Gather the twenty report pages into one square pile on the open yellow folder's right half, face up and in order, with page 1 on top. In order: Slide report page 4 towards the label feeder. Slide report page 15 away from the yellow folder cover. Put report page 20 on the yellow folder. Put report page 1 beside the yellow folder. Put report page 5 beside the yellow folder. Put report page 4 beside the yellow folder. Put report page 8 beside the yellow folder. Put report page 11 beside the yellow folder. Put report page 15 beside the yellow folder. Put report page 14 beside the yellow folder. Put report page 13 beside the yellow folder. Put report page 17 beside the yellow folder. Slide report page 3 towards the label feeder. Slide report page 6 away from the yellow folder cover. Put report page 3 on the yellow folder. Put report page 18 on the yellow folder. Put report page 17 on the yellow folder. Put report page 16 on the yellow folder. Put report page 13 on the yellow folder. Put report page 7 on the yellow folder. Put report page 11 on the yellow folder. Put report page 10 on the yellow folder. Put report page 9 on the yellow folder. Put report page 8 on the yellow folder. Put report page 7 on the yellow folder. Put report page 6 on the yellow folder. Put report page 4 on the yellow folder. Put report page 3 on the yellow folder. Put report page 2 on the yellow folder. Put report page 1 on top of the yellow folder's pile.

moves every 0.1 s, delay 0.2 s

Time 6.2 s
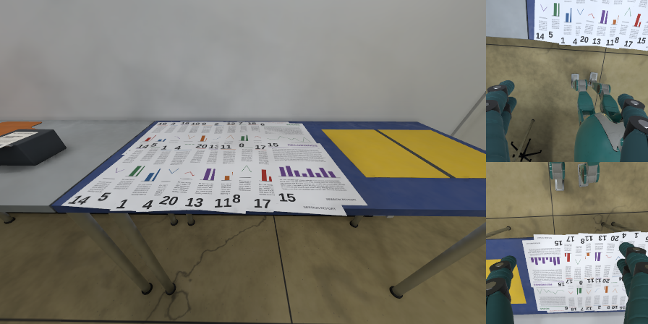C535 R515487296500600500400500500126t500425646i512574647m488574647e586456291 L437473295500600500600500500126t500575645i512426647m488426647e381449263 E500535

B489528498
B490526498
B491524498
B492521498
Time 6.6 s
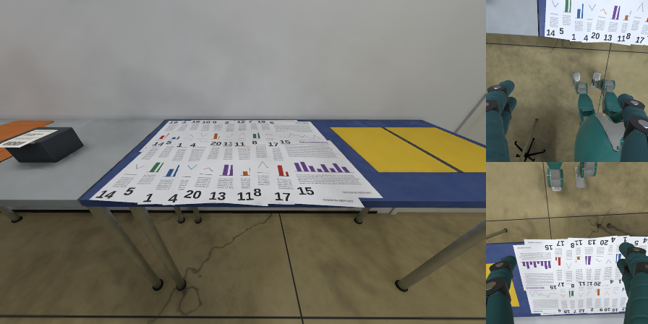C535 R515487296500600500400500500126t500425646i512574647m488574647e586456290 L437473295500600500600500500126t500575645i512426647m488426647e381449262 E500535

B493519498
B494516498
B495513499
B496510500
